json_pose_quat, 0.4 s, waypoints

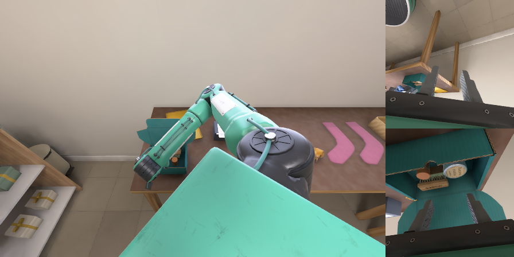R 472 -281 130, 44 -56 -71, 79 62 0, 61. L 678 328 229, 1 -57 -82, 100 1 0, 40. Base. Head -52 46. Camera 104 -62 740, 42 -54 -72, -79 -62 0
{"right": {"position": [0.472, -0.281, 0.130], "rotation": [0.346, 0.403, 0.830, -0.167], "gripper": 0.061}, "left": {"position": [0.678, 0.328, 0.229], "rotation": [0.215, 0.670, 0.679, -0.209], "gripper": 0.040}, "base": [0.000, 0.000, 0.000], "head": [-0.905, 0.808]}

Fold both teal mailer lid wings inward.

{"right": {"position": [0.482, -0.268, 0.130], "rotation": [0.349, 0.391, 0.836, -0.159]}, "left": {"rotation": [0.214, 0.670, 0.679, -0.209]}, "base": [-0.001, 0.004, -0.030]}
